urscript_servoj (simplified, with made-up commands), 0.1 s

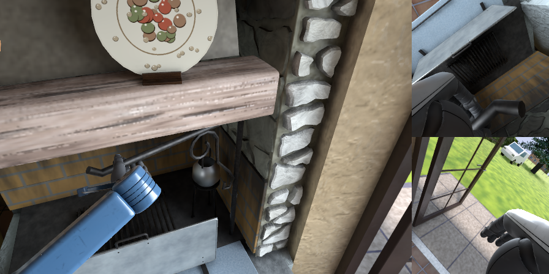R joints 96 22 -99 97 -123 75 -98, 796 31 1434, 0 0 -100, 100 0 0, 136, tips 21 -15 175, 30 148 177, 6 149 178, -18 150 173, -40 147 146. L joints -5 19 31 107 -31 -86 -118, 404 852 1268, -7 100 6, 0 -6 100, 0, tips 22 -53 175, 30 -70 177, 5 -71 176, -17 -83 172, -40 -78 155. Torso joints 799. Camera 442 124 1834, 26 78 -57, 95 -32 0
right: servoj([1.6734, 0.3829, -1.7322, 1.6950, -2.1391, 1.3014, -1.7074])
right: rq_move(0)
right: set_thumb([0.021, -0.015, 0.175])
right: set_index([0.030, 0.148, 0.177])
right: set_middle([0.006, 0.149, 0.178])
right: set_ring([-0.018, 0.150, 0.173])
right: set_little([-0.040, 0.147, 0.146])
left: servoj([-0.0938, 0.3345, 0.5387, 1.8629, -0.5439, -1.5059, -2.0508])
left: rq_move(255)
left: set_thumb([0.022, -0.053, 0.175])
left: set_index([0.030, -0.070, 0.177])
left: set_middle([0.005, -0.071, 0.176])
left: set_ring([-0.017, -0.083, 0.172])
left: set_little([-0.040, -0.078, 0.155])
set_torso([0.799])

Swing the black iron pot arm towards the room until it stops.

left: servoj([-0.0888, 0.3278, 0.5315, 1.8619, -0.5592, -1.5096, -2.0367])
left: rq_move(254)
left: set_thumb([0.025, -0.082, 0.164])
left: set_index([0.028, -0.057, 0.171])
left: set_middle([0.006, -0.065, 0.174])
left: set_ring([-0.017, -0.079, 0.171])
left: set_little([-0.039, -0.076, 0.154])
